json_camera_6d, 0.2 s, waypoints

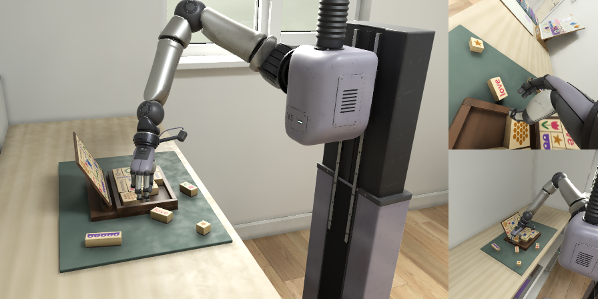R -192 108 1086, -3 93 37, -12 36 -92, 34, tips 13 16 104, 20 62 105, 5 63 105, -8 34 54. Base. Camera 580, 3 -93 -37
{"arm": {"position": [-0.192, 0.108, 1.086], "rotation": [0.992, 0.075, -0.105, -0.125, 0.363, -0.923], "gripper": 0.034, "thumb": [0.013, 0.016, 0.104], "index": [0.020, 0.062, 0.105], "middle": [0.005, 0.063, 0.105], "ring": [-0.008, 0.034, 0.054]}, "base": [0.000, 0.000, 0.000]}

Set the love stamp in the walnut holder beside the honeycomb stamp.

{"arm": {"position": [-0.167, 0.121, 1.077], "rotation": [0.929, 0.162, -0.332, -0.368, 0.333, -0.868], "gripper": 0.037, "thumb": [0.013, 0.015, 0.104], "index": [0.020, 0.065, 0.105], "middle": [0.005, 0.064, 0.106], "ring": [-0.009, 0.034, 0.055]}, "base": [0.000, 0.000, 0.000]}
